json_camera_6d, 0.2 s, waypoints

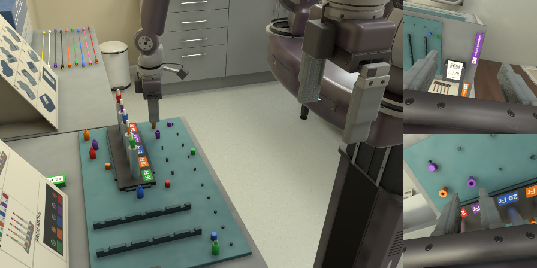R -136 -56 1120, 0 84 54, 13 53 -84, 30. L 163 -29 492, -1 85 53, 30 51 -81, 94. Base. Camera 644, 1 -84 -54
{"right": {"position": [-0.136, -0.056, 1.120], "rotation": [0.992, -0.067, 0.108, 0.127, 0.532, -0.837], "gripper": 0.030}, "left": {"position": [0.163, -0.029, 0.492], "rotation": [0.954, -0.151, 0.258, 0.299, 0.509, -0.807], "gripper": 0.094}, "base": [0.000, 0.000, 0.000]}

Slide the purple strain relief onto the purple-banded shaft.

{"right": {"position": [-0.129, -0.031, 1.132], "rotation": [0.992, -0.064, 0.110, 0.127, 0.531, -0.838], "gripper": 0.030}, "left": {"position": [0.162, -0.029, 0.492], "rotation": [0.954, -0.150, 0.259, 0.299, 0.509, -0.807], "gripper": 0.094}, "base": [0.000, 0.000, 0.000]}
